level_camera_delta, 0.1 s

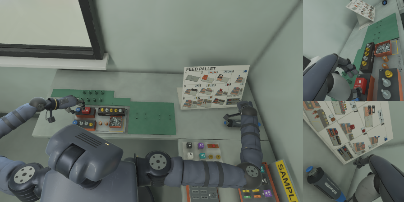R 579 913 522, 48 88 -1, 1 0 100, 96, tips 15 -12 123, 24 106 124, 6 106 126, -10 40 66, -21 39 59. L -381 932 534, 21 97 13, -81 25 -53, 30, tips 15 -24 125, 24 -69 125, 6 -70 126, -10 -40 66, -21 -39 60. Camera 1062, 4 84 55, 100 -5 0

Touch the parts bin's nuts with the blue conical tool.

R500501500500500500500t500500500i500499501m500500500r500500500l500500500 L500500500500500500499t500500500i500500500m500500500r500500499l500500500
